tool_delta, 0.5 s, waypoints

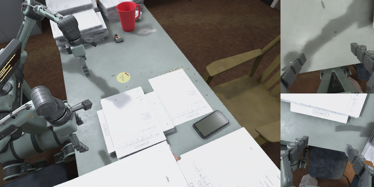R -239 587 234, 7 100 2, 36 -1 -93, 99. L -299 612 603, 0 100 0, 36 0 -93, 116. Camera 712, -3 81 58, 100 4 0

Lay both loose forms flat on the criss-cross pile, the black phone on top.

R628450520501524500479 L500500500
